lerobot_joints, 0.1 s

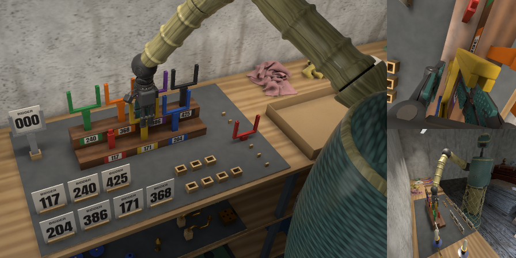R joints 117 12 6 84 -19 -34 130, 840 -294 150, 0 0 -100, 85 -53 0, 36. Torso joints 830. Base. Camera 152 632 1121, 35 -67 -66, -85 -52 8
{"j1.pos": 117.2, "j2.pos": 11.8, "j3.pos": 5.9, "j4.pos": 84.2, "j5.pos": -19.1, "j6.pos": -34.1, "j7.pos": 129.8, "grip.pos": 32, "t1.pos": 830.1, "forward.pos": 0.0, "left.pos": 0.0, "turn_left.pos": 0.0}

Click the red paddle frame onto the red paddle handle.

{"j1.pos": 118.9, "j2.pos": 11.8, "j3.pos": 5.6, "j4.pos": 84.9, "j5.pos": -18.7, "j6.pos": -35.0, "j7.pos": 129.6, "grip.pos": 32, "t1.pos": 830.3, "forward.pos": 0.0, "left.pos": 0.0, "turn_left.pos": 0.0}
